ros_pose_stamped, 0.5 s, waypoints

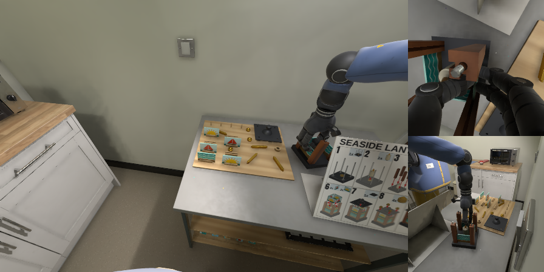R 764 -272 90, 8 -13 -99, -45 88 -15, 0, tips 0 -13 176, 15 9 177, -15 9 177. Base. Camera 136 21 611, 70 24 -68, 32 -95 -1
pose: {position: {x: 0.7640, y: -0.2723, z: 0.0895}, orientation: {x: -0.236, y: 0.969, z: -0.073, w: 0.024}}
gripper: {position: 0.0000}
thumb: {thumb_x: 0.0000, thumb_y: -0.0126, thumb_z: 0.1758}
index: {index_x: 0.0152, index_y: 0.0093, index_z: 0.1772}
middle: {middle_x: -0.0152, middle_y: 0.0090, middle_z: 0.1774}
base: {forward: 0.0000, left: 0.0000, turn_left: 0.000}

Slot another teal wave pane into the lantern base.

pose: {position: {x: 0.7638, y: -0.2726, z: 0.0864}, orientation: {x: -0.236, y: 0.969, z: -0.074, w: 0.026}}
gripper: {position: 0.0040}
thumb: {thumb_x: 0.0000, thumb_y: -0.0154, thumb_z: 0.1761}
index: {index_x: 0.0152, index_y: 0.0109, index_z: 0.1772}
middle: {middle_x: -0.0152, middle_y: 0.0115, middle_z: 0.1775}
